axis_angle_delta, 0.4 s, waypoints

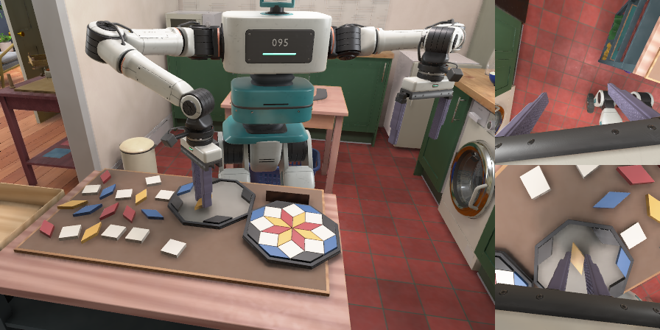R 432 -236 41, 1 0 -100, -87 -50 -1, 28. L 350 360 166, 0 0 -100, 20 -98 0, 128. Base. Camera 1180 -199 545, -88 9 -48, 10 100 1

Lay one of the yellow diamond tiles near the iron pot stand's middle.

right position: 0.0 -0.1 -0.7; rotation: -0.01 0.04 1.00 0.4; gripper: 2.3
left position: 0.0 0.0 0.0
base: 0.0 0.0 0.0
